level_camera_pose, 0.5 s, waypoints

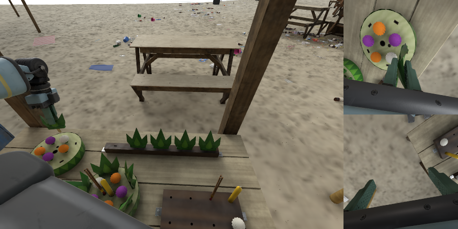R 398 233 20, 0 100 0, -92 0 38, 110. L -490 432 443, 4 96 -29, -14 30 94, 15. Base. Head 23 42. Camera 569, 0 67 74, 100 0 0
R599558255500600500408500538110 L378608361504596471486530594015 B500500500 E500500

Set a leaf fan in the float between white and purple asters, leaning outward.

L377611361504596471486529595012
